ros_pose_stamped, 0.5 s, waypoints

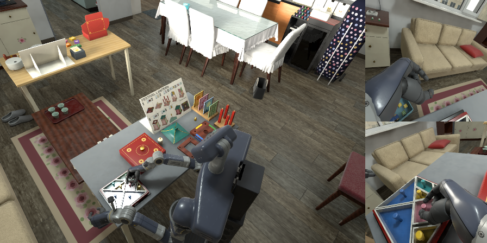R 498 61 56, -2 74 -67, 100 4 1, 9, tips 15 30 124, 15 64 126, 6 43 74, -10 40 66, -21 39 60. L 550 302 111, 72 -33 -61, -41 -91 1, 13, tips 15 -27 124, 15 -67 126, 7 -44 74, -10 -40 66, -21 -39 59. Base. Camera -6 542 1315, 25 -64 -73, -91 -42 5
right_pose: {position: {x: 0.4976, y: 0.0606, z: 0.0556}, orientation: {x: -0.633, y: -0.658, z: -0.285, w: 0.291}}
right_gripper: {position: 0.0086}
right_thumb: {thumb_x: 0.0148, thumb_y: 0.0298, thumb_z: 0.1244}
right_index: {index_x: 0.0151, index_y: 0.0635, index_z: 0.1256}
right_middle: {middle_x: 0.0064, middle_y: 0.0434, middle_z: 0.0739}
right_ring: {ring_x: -0.0100, ring_y: 0.0399, ring_z: 0.0658}
right_little: {little_x: -0.0215, little_y: 0.0387, little_z: 0.0597}
left_pose: {position: {x: 0.5500, y: 0.3022, z: 0.1107}, orientation: {x: 0.878, y: -0.188, z: 0.430, w: 0.095}}
left_gripper: {position: 0.0127}
left_thumb: {thumb_x: 0.0149, thumb_y: -0.0275, thumb_z: 0.1243}
left_index: {index_x: 0.0149, index_y: -0.0667, index_z: 0.1257}
left_middle: {middle_x: 0.0066, middle_y: -0.0435, middle_z: 0.0736}
left_ring: {ring_x: -0.0097, ring_y: -0.0403, ring_z: 0.0657}
left_little: {little_x: -0.0213, little_y: -0.0388, little_z: 0.0593}
base: {forward: 0.0000, left: 0.0000, turn_left: 0.000}

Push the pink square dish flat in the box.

right_pose: {position: {x: 0.4974, y: 0.0605, z: 0.0519}, orientation: {x: -0.633, y: -0.658, z: -0.285, w: 0.291}}
right_gripper: {position: 0.0000}
right_thumb: {thumb_x: 0.0154, thumb_y: 0.0377, thumb_z: 0.1232}
right_index: {index_x: 0.0162, index_y: 0.0537, index_z: 0.1243}
right_middle: {middle_x: 0.0063, middle_y: 0.0434, middle_z: 0.0730}
right_ring: {ring_x: -0.0100, ring_y: 0.0403, ring_z: 0.0648}
right_little: {little_x: -0.0213, little_y: 0.0392, little_z: 0.0587}
left_pose: {position: {x: 0.5498, y: 0.3021, z: 0.1108}, orientation: {x: 0.878, y: -0.189, z: 0.430, w: 0.095}}
left_gripper: {position: 0.0123}
left_thumb: {thumb_x: 0.0151, thumb_y: -0.0276, thumb_z: 0.1243}
left_index: {index_x: 0.0147, index_y: -0.0657, index_z: 0.1256}
left_middle: {middle_x: 0.0065, middle_y: -0.0431, middle_z: 0.0731}
left_ring: {ring_x: -0.0097, ring_y: -0.0404, ring_z: 0.0651}
left_little: {little_x: -0.0210, little_y: -0.0389, little_z: 0.0586}
base: {forward: -0.0001, left: -0.0001, turn_left: 0.000}
